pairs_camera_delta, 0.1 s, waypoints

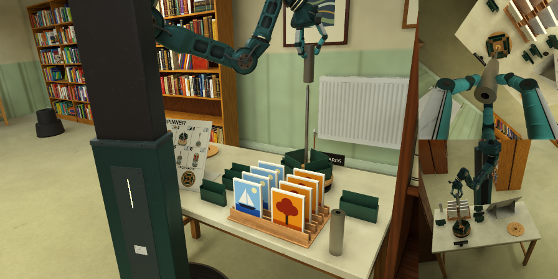R 353 -309 1088, 23 88 42, -91 5 40, 29, tips 0 -25 151, 21 12 151, -17 10 151. Base. Camera 1333, -8 -94 -32

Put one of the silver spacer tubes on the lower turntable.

position x=+0 y=-3 z=+8 rotation rx=-0.6 ry=-0.2 rz=+0.8 grip=-14 thumb thumb_x=+0 thumb_y=+11 thumb_z=-4 index index_x=-24 index_y=-8 index_z=-13 middle middle_x=+20 middle_y=-3 middle_z=-10 | base forward=+1 left=+0 turn_left=+0.0
